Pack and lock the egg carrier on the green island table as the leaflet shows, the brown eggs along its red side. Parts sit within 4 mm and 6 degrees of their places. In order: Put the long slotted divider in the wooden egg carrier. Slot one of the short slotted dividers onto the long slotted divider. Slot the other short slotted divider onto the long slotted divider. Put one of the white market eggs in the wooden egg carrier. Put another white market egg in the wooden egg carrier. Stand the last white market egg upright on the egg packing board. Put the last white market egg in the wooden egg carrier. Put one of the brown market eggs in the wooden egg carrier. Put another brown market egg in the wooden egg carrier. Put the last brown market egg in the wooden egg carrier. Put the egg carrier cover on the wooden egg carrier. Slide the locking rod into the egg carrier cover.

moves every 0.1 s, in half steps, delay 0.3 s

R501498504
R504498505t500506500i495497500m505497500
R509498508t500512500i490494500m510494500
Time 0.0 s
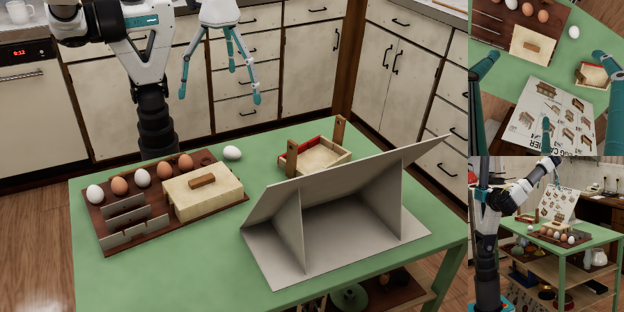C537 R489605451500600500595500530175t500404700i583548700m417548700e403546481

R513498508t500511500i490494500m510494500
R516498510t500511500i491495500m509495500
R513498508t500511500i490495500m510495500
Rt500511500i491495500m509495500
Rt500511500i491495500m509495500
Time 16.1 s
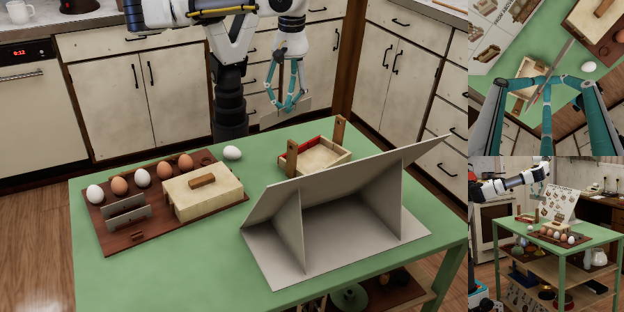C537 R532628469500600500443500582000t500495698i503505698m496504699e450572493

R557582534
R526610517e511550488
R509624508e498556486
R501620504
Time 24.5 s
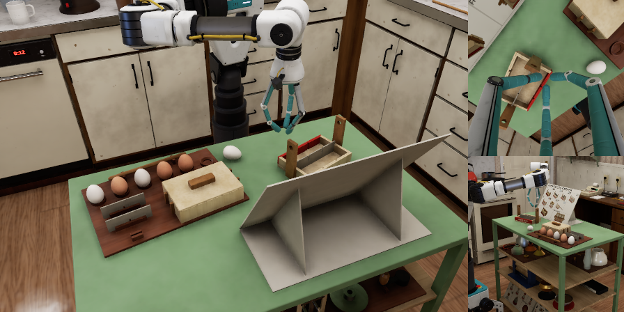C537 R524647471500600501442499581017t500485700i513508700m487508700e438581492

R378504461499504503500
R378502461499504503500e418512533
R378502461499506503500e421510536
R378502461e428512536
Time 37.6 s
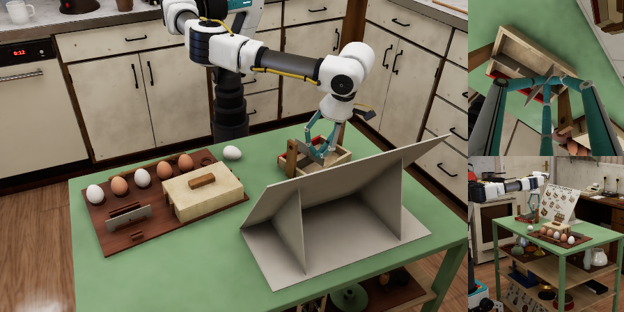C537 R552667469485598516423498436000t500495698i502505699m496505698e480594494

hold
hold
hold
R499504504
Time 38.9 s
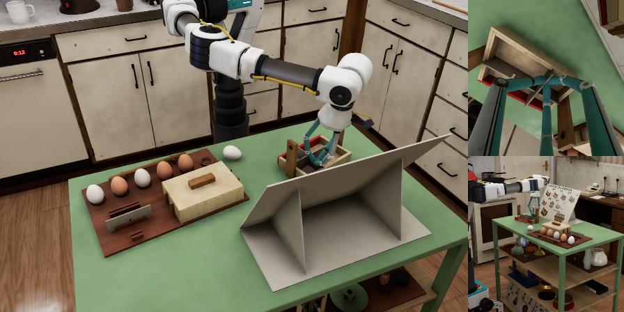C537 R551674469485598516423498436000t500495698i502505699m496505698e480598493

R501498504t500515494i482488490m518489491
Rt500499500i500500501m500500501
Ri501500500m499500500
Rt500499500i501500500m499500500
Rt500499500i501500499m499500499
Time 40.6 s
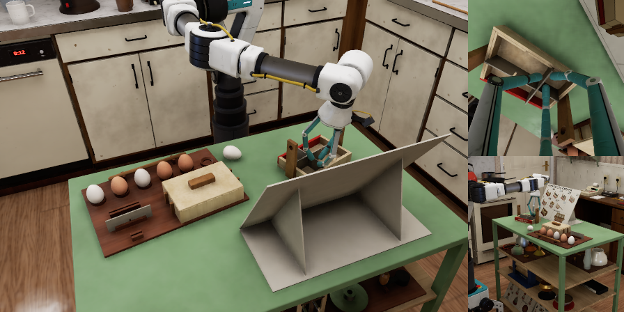C537 R551670469485598516423498436017t500485700i514507700m488507699e480597493

R428404479495526504500
R409432472492534502500
R395458467490540503500
R390484464490542503500
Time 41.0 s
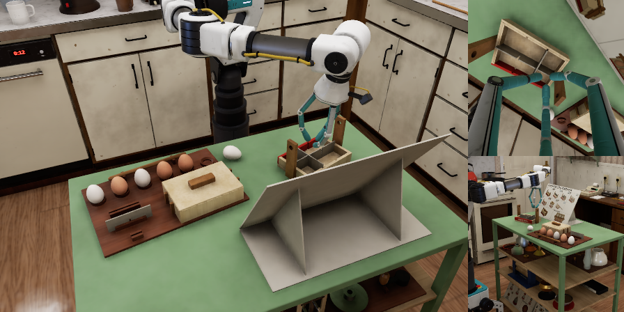C537 R546652467486598515418497443016t500485700i513507700m488507699e476588493

R387500463490542503500e398496495
R387510463492544502500e399504499
R388514465492544502500e399504505
R388516465492544502500
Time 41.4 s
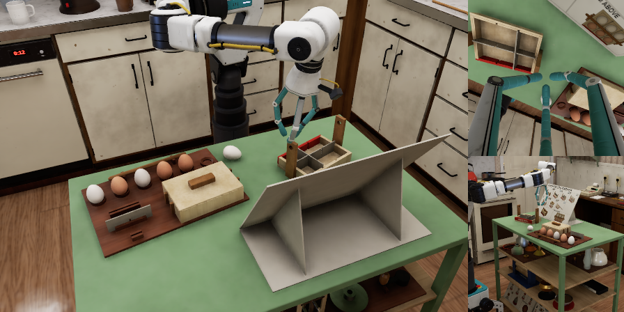C537 R527646460488598513407493464016t500485700i513507700m488507699e458583491

R388516465492542502500
R388516465492542501500
R388516465492542501500
R387516463492544501500
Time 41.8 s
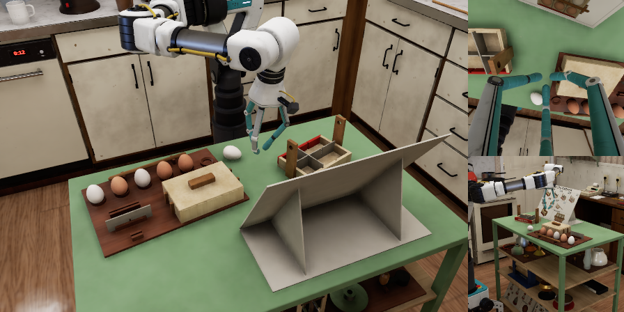C537 R507649453490599511401491491016t500485700i513507700m488507699e440583491

R388514465492544501500
R388514465492544501500
R388516465492544501500
R387516463494544500500
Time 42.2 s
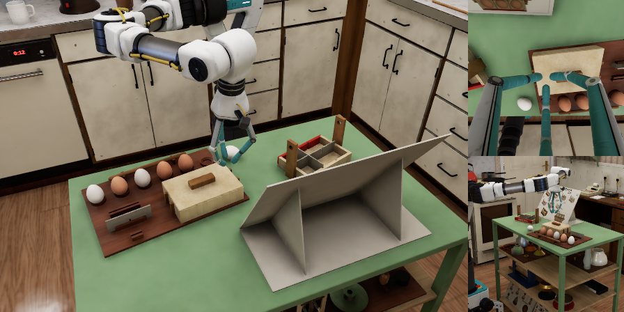C537 R486652445493599508402491519016t500485700i513507700m488507699e423586494

R387516463494544500500
R387514463494544500500e448510527
R388514465494542500500e454508525
R388514465494542500500
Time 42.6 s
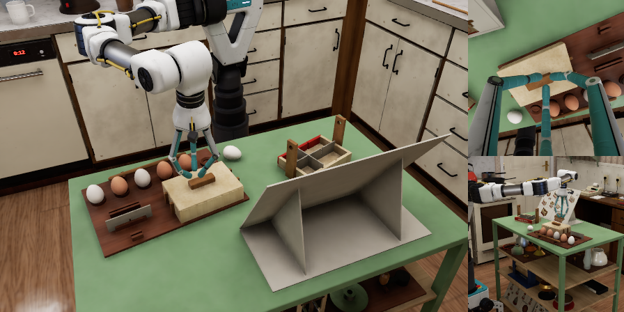C537 R466655438495600506411493545016t500485700i513507700m488507699e410588499

R388516465495544497500
R387516463495544497500
R385516463495544497500
R395518467494540500500
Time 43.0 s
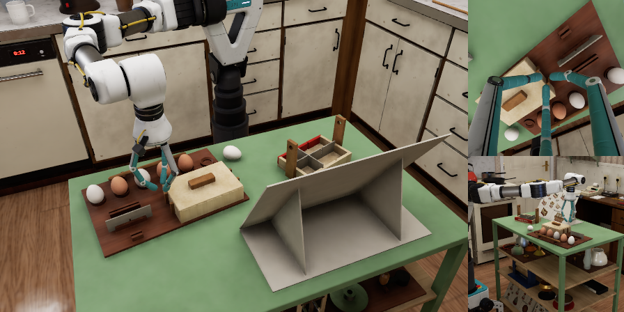C537 R446659431497600504426495567016t500485700i513507700m488507699e401590504

R409524472496536499500
R437526480496526499500
R465530490
R489522497
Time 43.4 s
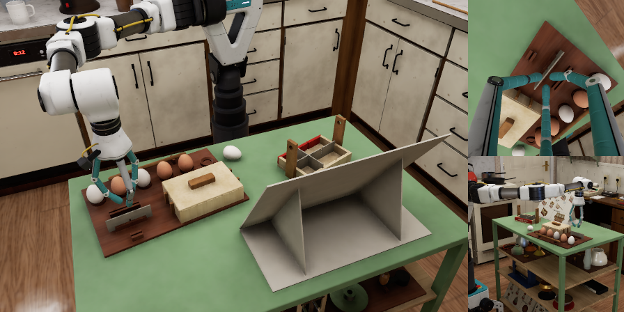C537 R426662423499600501446498584016t500485700i513507700m488507699e396593507

hold
R501502504
hold
hold
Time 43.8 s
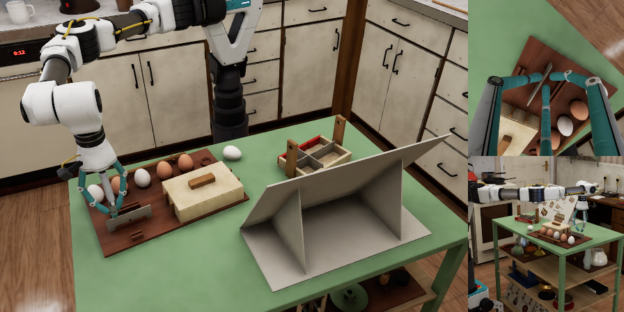C537 R419668421500600500454500589016t500485700i513507700m488507699e394595508

hold
R503502503
R503510503
R503522503
R503530503
R501528504
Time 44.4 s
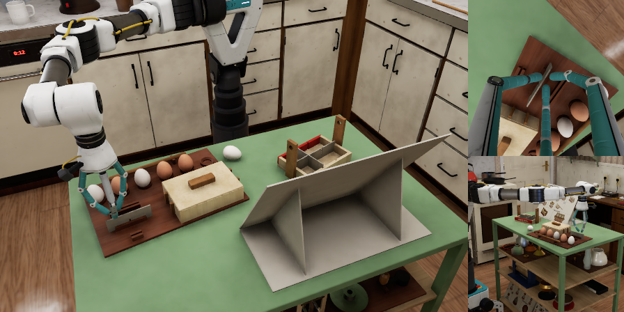C537 R419668421500600500454500589016t500485700i513507700m488507699e394595508

R501520504
R501508504
R501502504
hold
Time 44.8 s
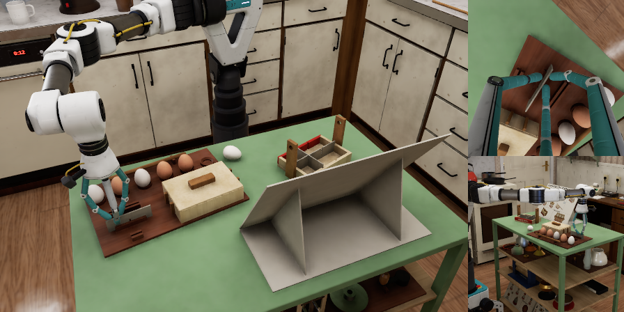C537 R420673421500600500454500589016t500485700i513507700m488507699e394597508

hold
hold
Rt500503500i497499500m502499500
Rt500506500i495498500m504497500
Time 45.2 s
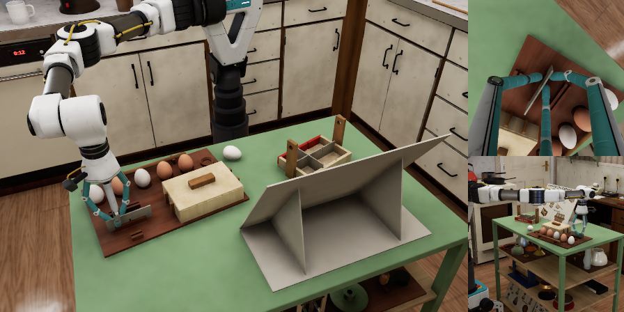C537 R420675421500600500454500589016t500485700i513507700m488507699e394598508

Rt500506500i495498500
Rt500506500i496497500m504497500
Rt500501500i496497500m505497500
Ri495497500m500500499
